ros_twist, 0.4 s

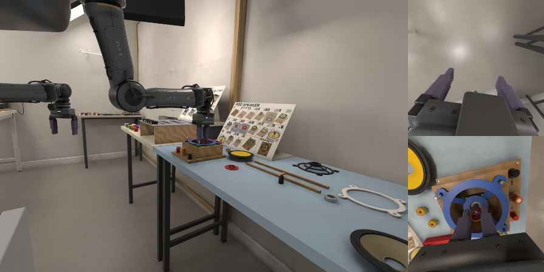R 366 -534 879, 0 0 -100, -55 84 0, 23. L 428 179 874, 0 0 -100, 0 -100 0, 94. Camera -510 -545 1055, 98 0 -18, 1 -100 4

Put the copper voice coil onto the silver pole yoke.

right_twist: {linear: {x: 0.000, y: 0.000, z: -0.022}, angular: {x: 0.00, y: 0.00, z: 0.00}}
right_gripper: {position: 0.001}
left_twist: {linear: {x: 0.000, y: 0.000, z: 0.000}, angular: {x: 0.00, y: 0.00, z: 0.00}}
left_gripper: {position: 0.094}
